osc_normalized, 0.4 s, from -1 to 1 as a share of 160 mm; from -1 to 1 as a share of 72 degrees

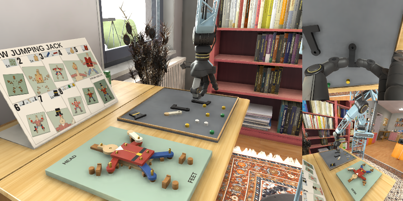R 422 -377 40, -3 -2 -100, -77 -64 3, 19, tips 0 -22 158, 30 119 162, 0 20 160, -30 122 159. Base. Camera 931 579 421, -25 -90 -35, -96 28 -1

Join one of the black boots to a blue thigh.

[0.000, 0.001, -0.112, 0.000, 0.000, 0.000, 0.76, 0.000, 0.000, 0.000, 0.000, 0.000, 0.000, 0.000, 0.000, 0.000, 0.000, 0.000, 0.000, 0.000, 0.000, 0.000]
